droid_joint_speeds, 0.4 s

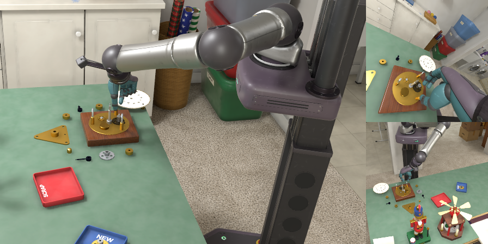R joints -62 83 -65 98 43 50 82, 500 19 123, 0 -2 -100, -2 -100 2, 24, tips 15 27 124, 24 66 125, 7 66 125, -10 40 66, -21 39 59. Torso joints 841. Base. Camera 260 1416 977, 2 -84 -54, -99 -9 11

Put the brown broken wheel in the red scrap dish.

[0.14, 0.00, 0.00, -0.01, 0.01, 0.05, 0.04, 0.75, 0.000, 0.000, 0.000, 0.000, 0.000, 0.000, 0.000, 0.000, 0.000, 0.000, 0.000, 0.000, 0.000, 0.000, 0.000, 0.000, 0.000, 0.000, 0.000]
